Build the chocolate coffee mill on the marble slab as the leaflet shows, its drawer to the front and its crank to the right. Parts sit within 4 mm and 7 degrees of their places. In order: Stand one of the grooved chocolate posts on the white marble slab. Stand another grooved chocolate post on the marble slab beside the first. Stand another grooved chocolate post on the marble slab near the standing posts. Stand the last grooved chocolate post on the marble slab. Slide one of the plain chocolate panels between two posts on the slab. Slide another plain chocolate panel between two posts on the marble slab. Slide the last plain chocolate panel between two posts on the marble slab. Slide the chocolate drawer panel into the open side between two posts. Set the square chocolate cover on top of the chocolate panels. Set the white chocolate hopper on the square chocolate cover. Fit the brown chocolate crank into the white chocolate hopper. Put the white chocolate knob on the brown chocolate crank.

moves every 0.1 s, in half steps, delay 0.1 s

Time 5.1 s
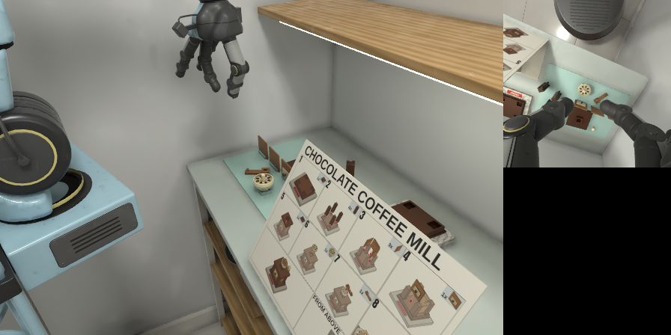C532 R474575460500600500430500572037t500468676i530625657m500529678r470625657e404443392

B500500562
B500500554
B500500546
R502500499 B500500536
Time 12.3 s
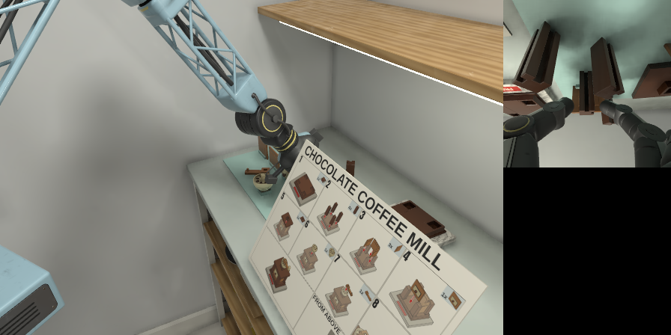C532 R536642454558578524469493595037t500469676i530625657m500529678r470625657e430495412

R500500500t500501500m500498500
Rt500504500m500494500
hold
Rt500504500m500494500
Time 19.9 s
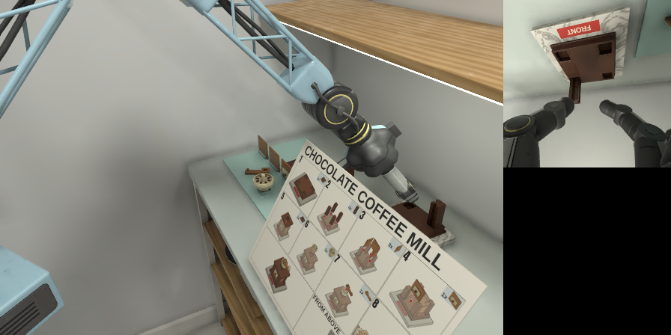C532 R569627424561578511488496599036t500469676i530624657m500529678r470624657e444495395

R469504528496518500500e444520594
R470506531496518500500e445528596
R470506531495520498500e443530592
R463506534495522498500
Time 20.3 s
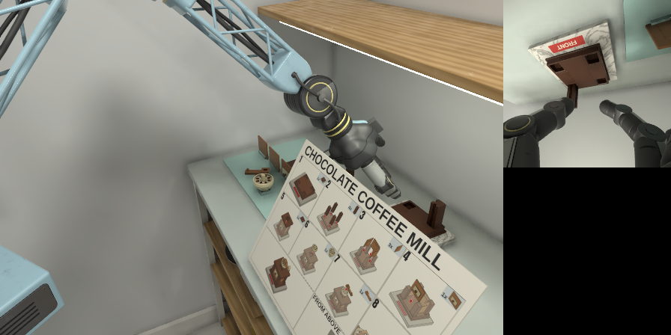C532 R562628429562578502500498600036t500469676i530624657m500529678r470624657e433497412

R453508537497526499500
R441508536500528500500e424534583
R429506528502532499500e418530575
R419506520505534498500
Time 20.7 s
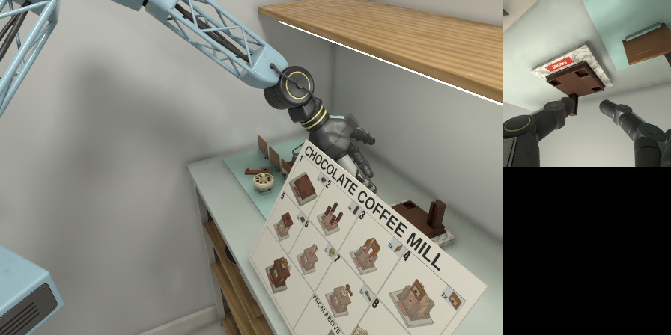C532 R552629436561578490519498598036t500469676i530624657m500529678r470624657e420504429

R412504514509534496500
R409504504509534496500
R410504499511534495500
R414506500511530495500
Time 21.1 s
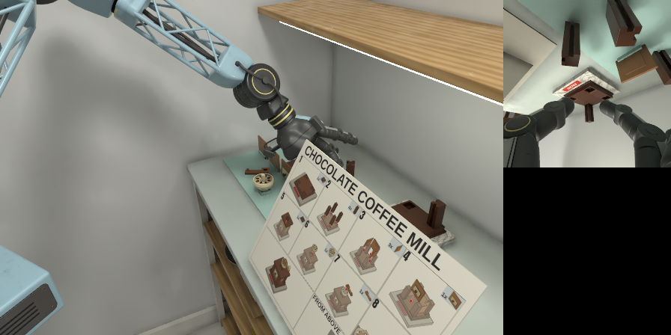C532 R533630438560578481542490590036t500469676i530624657m500529678r470624657e401507441

R432512500507524497500
R455514498504516498500
R480512500
R495504498500504500500
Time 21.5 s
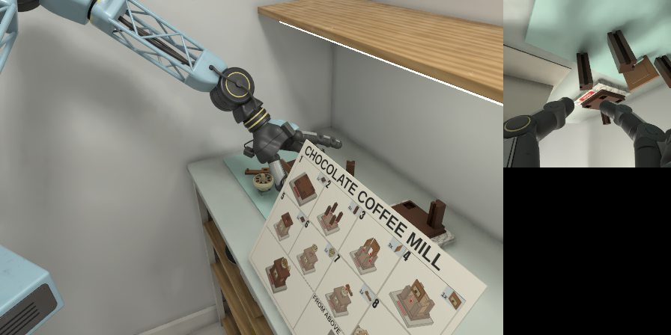C532 R521632438559578477554484582036t500469676i530624657m500529678r470624657e387510446

hold
hold
R498514505498496501500
R498528510
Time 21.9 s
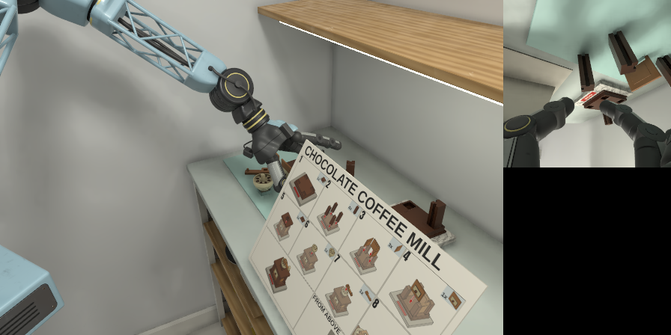C532 R520633438558578476555484582036t500469676i530624657m500529678r470624657e386511447

R500536509
R500534504500498500500
R500532500
R500528500
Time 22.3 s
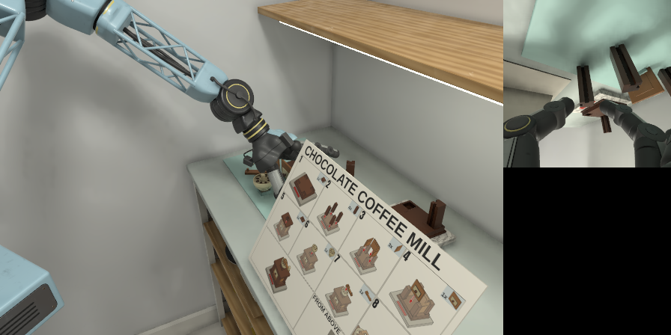C532 R520640439558578476553485583036t500469676i530624657m500529678r470624657e387515449

R500518500
hold
hold
Rt500502500m500498500
Rt500506500m500495500
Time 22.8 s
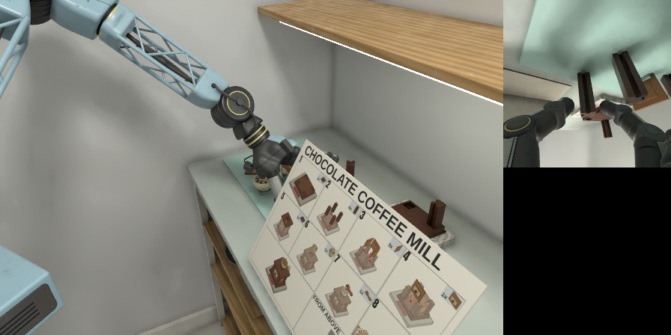C532 R520643439559578477553485583036t500469676i530624657m500529678r470624657e389517451

Rm500495500
Rt500506500m500495500
Rt500506500m500495500
Rt500505500m500495500
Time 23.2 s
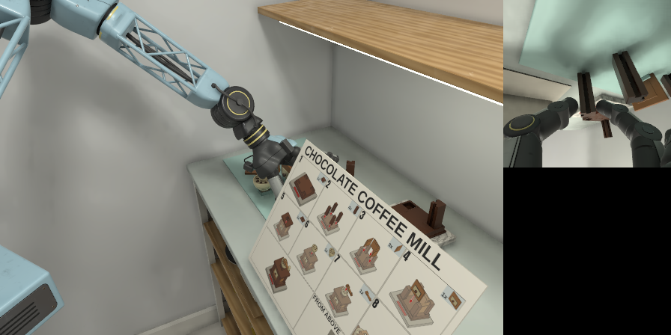C532 R520643439558578477553485583024t500475676i530624657m500523678r470624657e389517450

Rt500505500m500495500
Rt500501499m500498499
Rt500505498i500498502m500492497r500498502
Rt500509496i500493506m500485494r500493506
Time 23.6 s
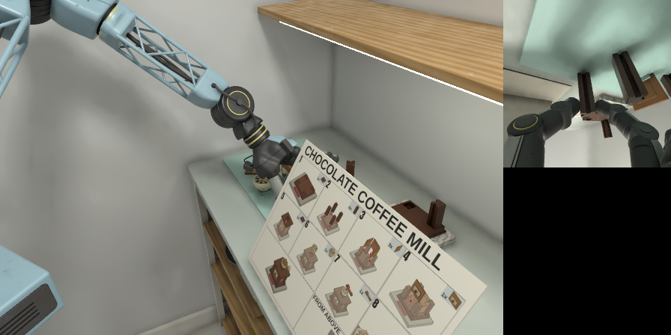C532 R520643439558578477553485583019t500478676i530624657m500521678r470624657e389517450

Rt500512496i500493506m500482493r500493506
Ri500492506m500484494r500492506
Ri500492506m500484494r500492506
Rt500511496i500492506r500492506
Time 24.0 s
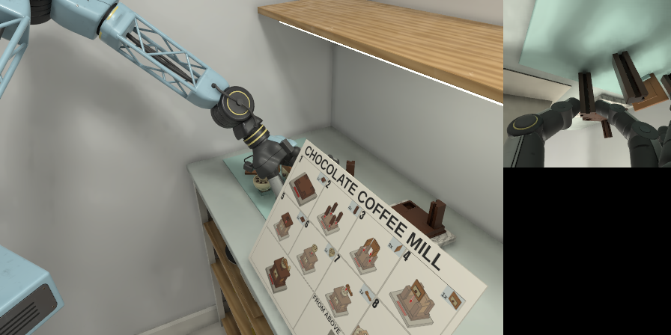C532 R520643439558578477553485583016t500479676i530616664m500519678r470616664e389517450

Ri500492505r500492505
R502496499i500492505r500492505
R507480501500498500500i500492505r500492505
R516464501500494500500i500492505r500492505
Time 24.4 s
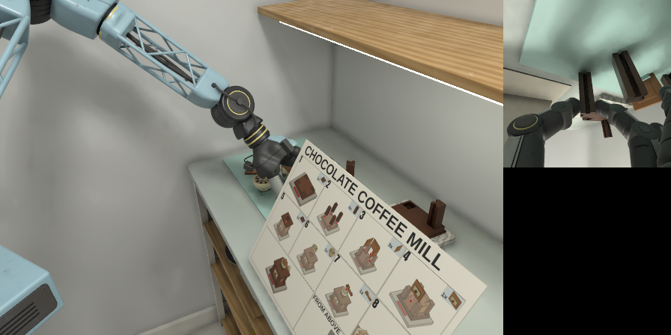C532 R520643439558578477553485583016t500479676i530606671m500519678r470606671e389517450

R543460502500484500500i500493504r500493504
R570464503500474500500
R585472503501468502500e587454440
R587474502501466502500e592458436
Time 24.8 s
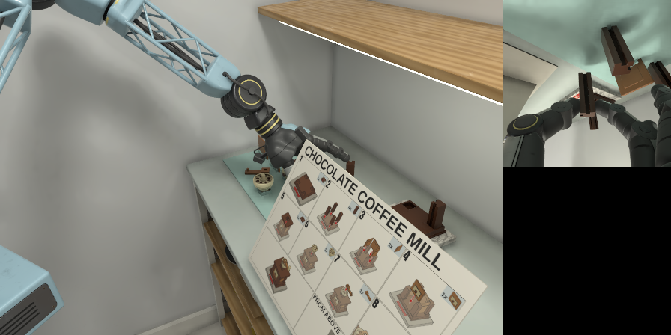C532 R531635440561578484542485590016t500479676i530598675m500519678r470598675e396510444

R582480502501468502500e591464434
R577486500501470502500e591468430
R571492496501472502500e588474427
R566494494502474499500e584478424
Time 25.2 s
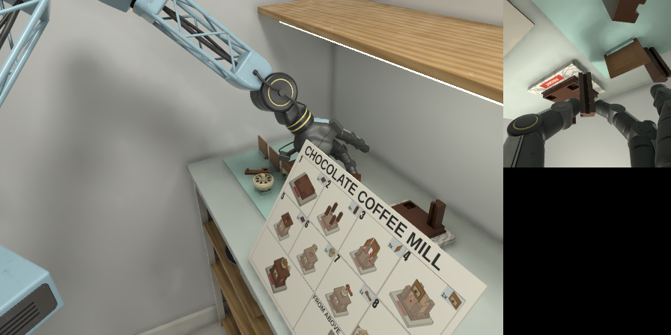C532 R548631441562579498521486597016t500479676i530598675m500519678r470598675e414503432

R559500495500474500500e581482423
R555500495501474502500e581484421
R552500494501474502500e579488418
R549502491500474500500
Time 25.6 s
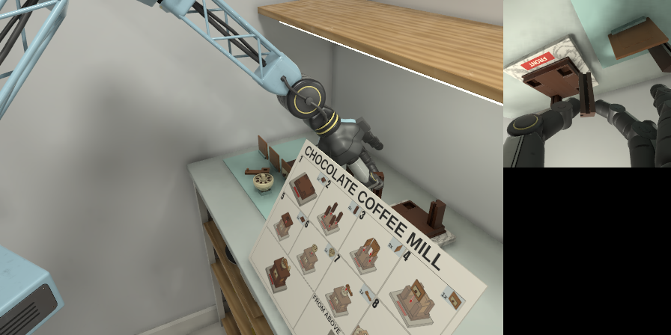C532 R560631440561579508503487599016t500479676i530598675m500519678r470598675e430500418

R545504493500474500500
R541502494502474499500
R539502493502474499500
R539502493502474499500e563506412
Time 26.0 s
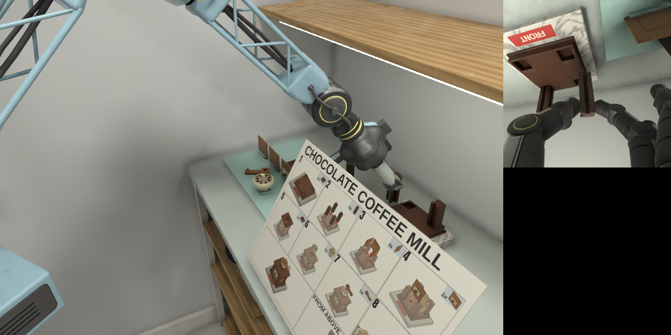C532 R570632438559579518485488598016t500479676i530598675m500519678r470598675e445499402

R537504494502474499500
R535506495502474499500
R532506492502478499500
R523504496502484499500
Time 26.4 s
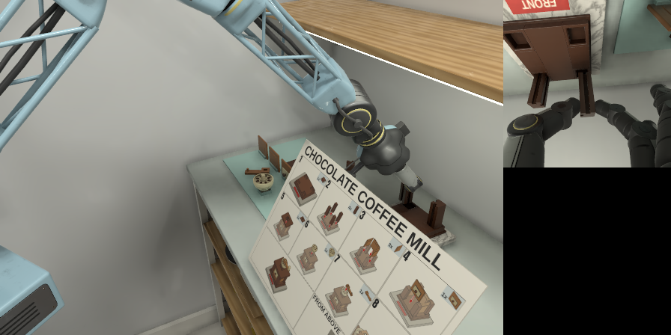C532 R577632437556578528468489594016t500479676i530598675m500519678r470598675e457501385

hold
R503498501501496502500
R498500501501498502500
hold
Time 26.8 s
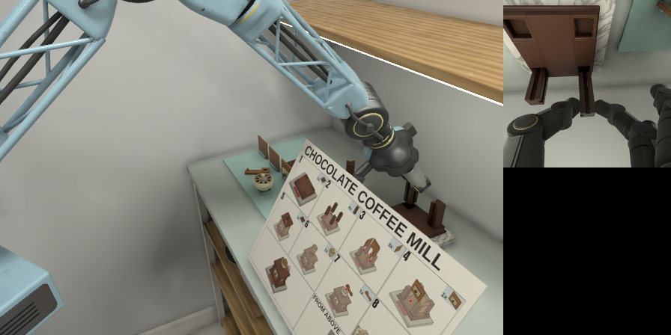C532 R580632437554578531463488592016t500479676i530598675m500519678r470598675e461503378

R499506498502500499500
R500514500501500497500
R500522500501498497500
R499522503
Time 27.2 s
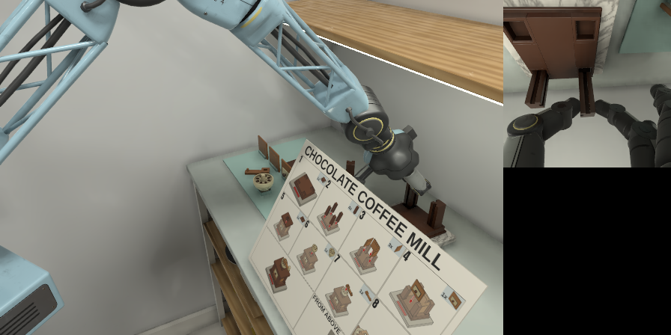C532 R580635437554578532463488592016t500479676i530598675m500519678r470598675e463505376

R500518500502500499500
R500516500
R500514500
hold
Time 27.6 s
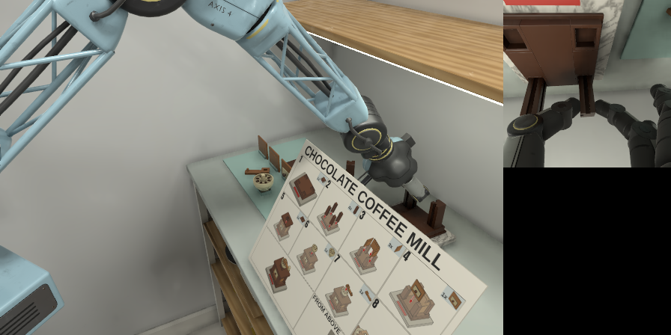C532 R580638437555577533463488592016t500479676i530598675m500519678r470598675e465507375

R497502499
hold
R500502500
Rt500507498i500499500m500490497r500499500
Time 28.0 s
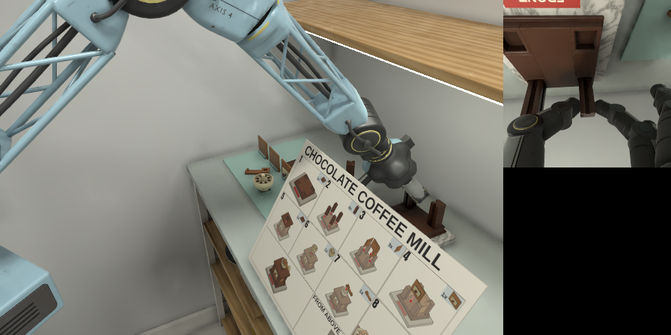C532 R579639437555577533463487592016t500479676i530598675m500519678r470598675e465507375

Rt500501500i500499500m500498500r500499500
Rt500499500i500501500m500501500r500501500
Ri500501500r500501500
Rt500499500
Rt500499500m500500499
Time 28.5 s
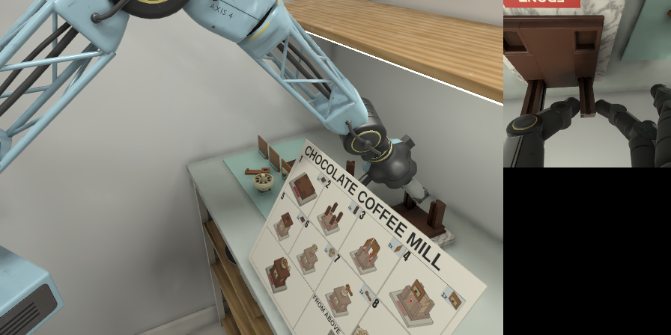C532 R580639437555577533463487592020t500478676i530598675m500521678r470598675e465507375

Rt500496500m500504500
Rt500495500
R500500500i500503498m500503500r500503498
Ri500514492r500514492
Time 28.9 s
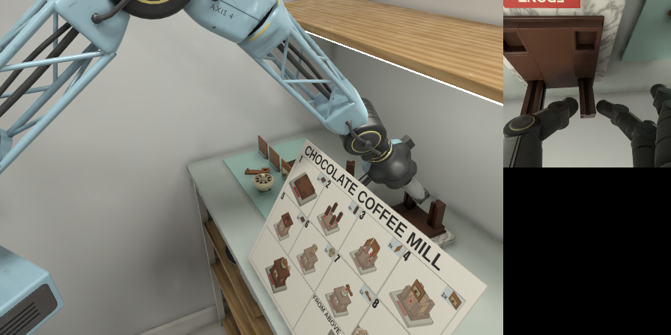C532 R580639437555577533463487592027t500474676i530598675m500524678r470598675e466507375

Ri500520487r500520487
Ri500518487r500518487
Ri500512490r500512490
Ri500507494r500507494
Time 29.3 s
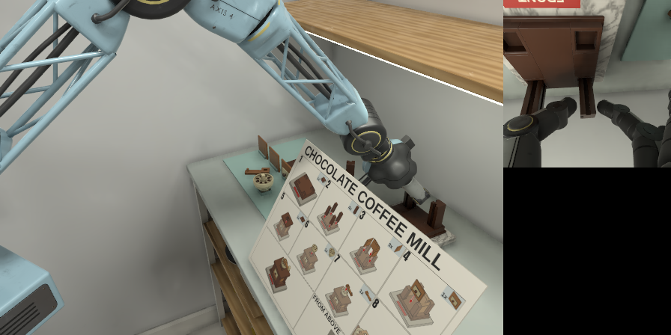C532 R580639437555577533463487592029t500473676i530618662m500525678r470618662e466507375

Ri500504496r500504496
R500490500i500503498r500503498
R500470500
R491452500498502501500t500497500m500503501
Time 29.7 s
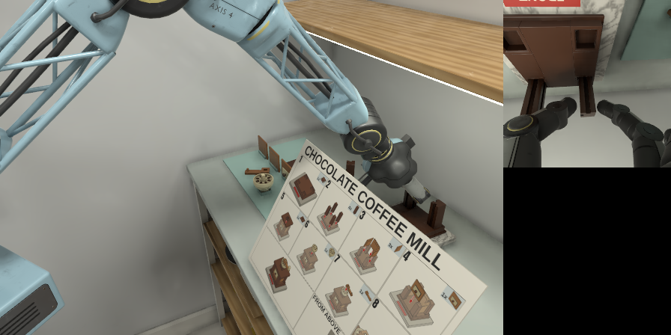C532 R580638437555577533463487592029t500473676i530625657m500525678r470625657e465507375

R468446497496510502500t500496500m500504501
R448454497495518504500
R442470502495520504500m500502500
R445484505495520502500
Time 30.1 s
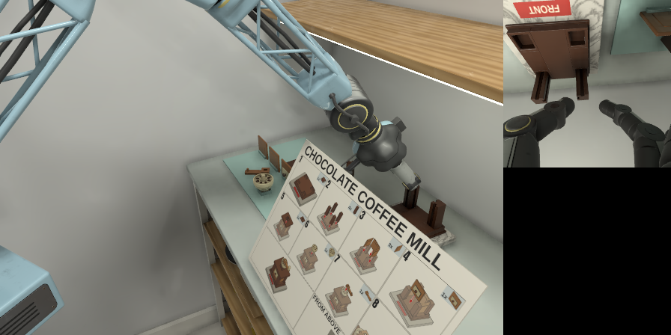C532 R571627437556579526472489595036t500469676i530625657m500529678r470625657e451496386

R447490504495520502500e432478577
R449490512495520502500
R455494521496518502500
R457498531496518502500
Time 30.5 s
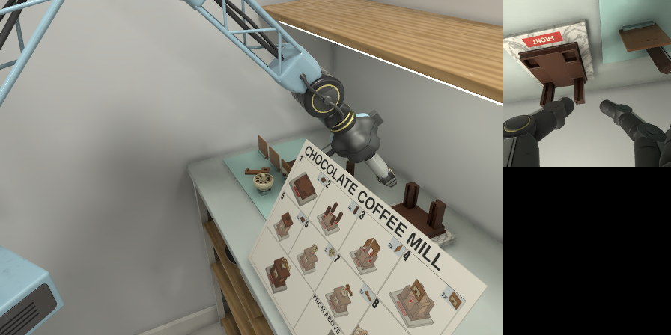C532 R561626438557580518483490598037t500469676i530625657m500529678r470625657e441493397

R457500531498518501500e435510580
R456500533497518499500e436512576
R454502534497520499500e433516579
R451502538497520499500e427520582
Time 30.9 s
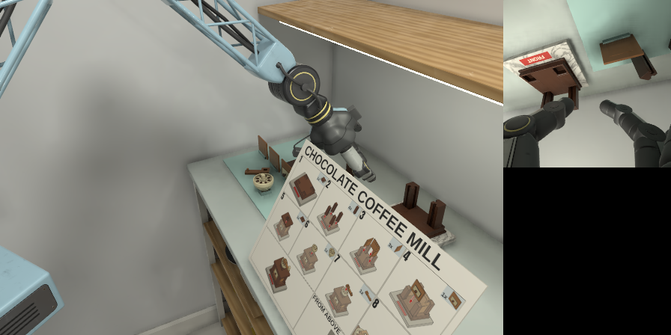C532 R552626445558581510495491599037t500469676i530625657m500529678r470625657e429494411

R449504539499520498500e426524578
R444506532500522496500e420524576
R435508527501524493500e414526572
R430510525501524493500e408528568
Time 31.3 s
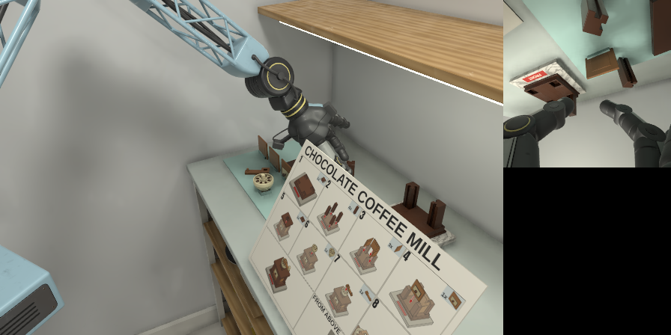C532 R541627452560580502510490599037t500469676i530625657m500529678r470625657e414498426

R428512520503524492500e405532566
R427514514502524490500e401536563
R427516509502522490500e402540560
R442524507502518490500e419546554
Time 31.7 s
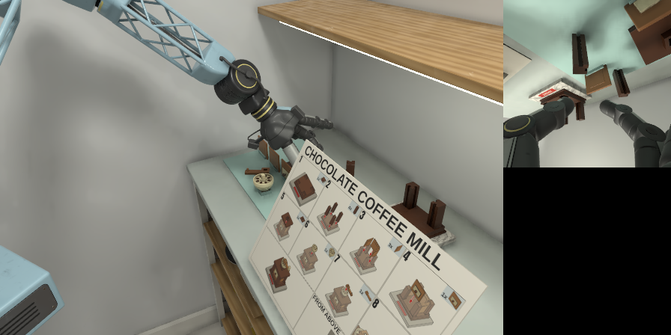C532 R526629455565576493526486595037t500469676i530625657m500529678r470625657e395503439

R460528503501514493500
R481520502
R492508502
hold
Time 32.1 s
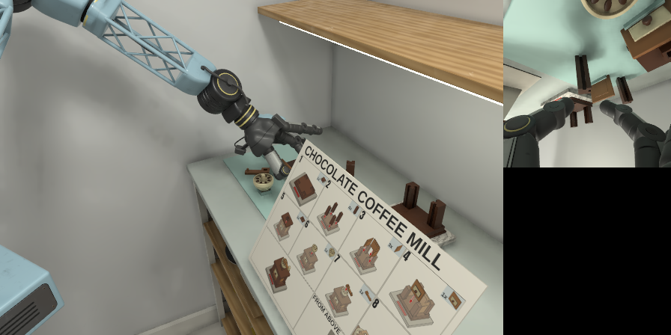C532 R519633456567573489533484593037t500469676i530625657m500529678r470625657e383510447

hold
R502520499499502498500
R503540497
R502548499
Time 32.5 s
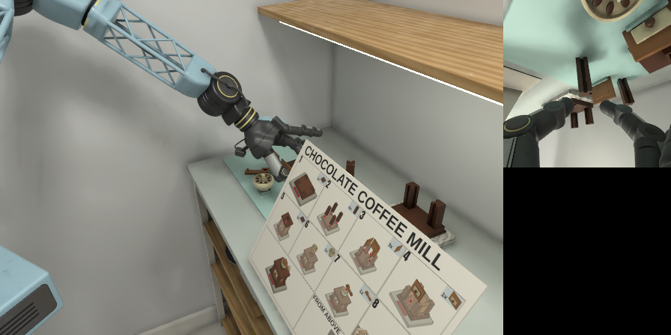C532 R519636456567573488534484593037t500469676i530625657m500529678r470625657e382512448

R499538498
R500522500
R500510500
hold
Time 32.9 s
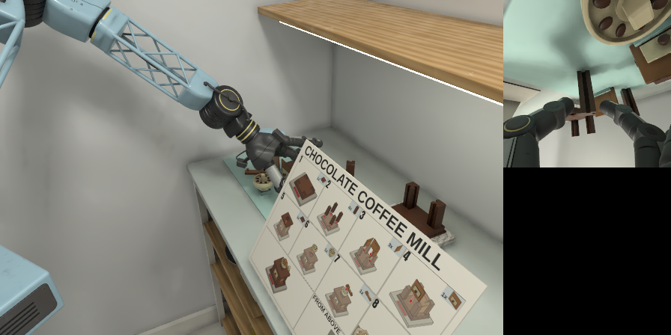C532 R519643456567573488534484593037t500469676i530625657m500529678r470625657e383518452

Rt500502500m500498500
Rt500505500m500494500
Rt500505500
Rt500505500m500494500
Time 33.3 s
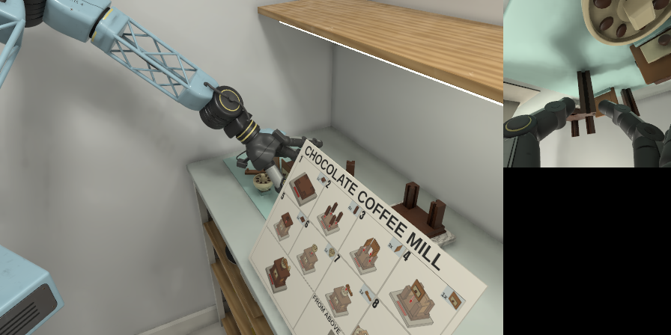C532 R519643456567573488534484593031t500471676i530625657m500526678r470625657e384518452

Rt500505500m500494500
Rt500505500m500494500
Rt500505500m500494500
Rt500501500m500498499
